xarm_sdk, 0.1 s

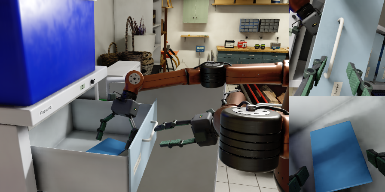R 782 9 80, 20 55 -81, 94 -34 0, 130. L 580 38 149, 92 -19 -34, -35 1 -94, 50. Camera 470 872 573, 20 -93 -31, -98 -21 0
right.set_servo_cartesian([781.9, 9.5, 79.8, -179.9, -35.5, 70.1])
right.set_gripper_position(798)
left.set_servo_cartesian([580.4, 38.0, 149.3, -110.1, -3.3, -100.3])
left.set_gripper_position(307)

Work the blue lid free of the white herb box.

right.set_servo_cartesian([782.4, 9.5, 72.4, -179.8, -35.5, 70.1])
right.set_gripper_position(584)
left.set_servo_cartesian([583.4, 40.6, 163.9, -109.4, -7.8, -97.9])
left.set_gripper_position(381)
